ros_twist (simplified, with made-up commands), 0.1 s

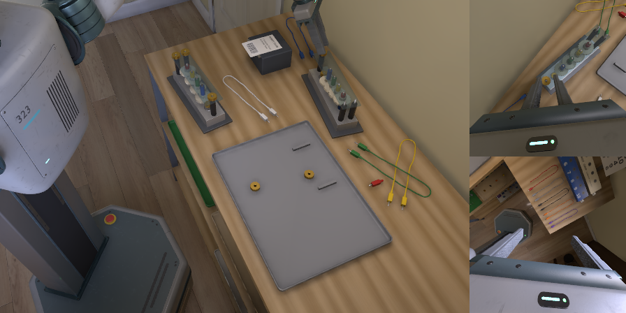R 332 -500 1228, 0 0 -100, 0 -100 0, 128. L 611 630 922, 42 -4 -91, -7 -100 1, 31. Base. Camera 643 -458 1789, -17 57 -80, 97 26 -2

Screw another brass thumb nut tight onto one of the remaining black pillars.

right_twist: {linear: {x: 0.000, y: 0.000, z: 0.000}, angular: {x: 0.00, y: 0.00, z: 0.00}}
right_gripper: {position: 0.128}
left_twist: {linear: {x: 0.028, y: -0.207, z: 0.007}, angular: {x: -0.08, y: -0.02, z: 0.23}}
left_gripper: {position: 0.031}
cmd_vel: {linear: {x: 0.000, y: 0.000}, angular: {z: 0.00}}
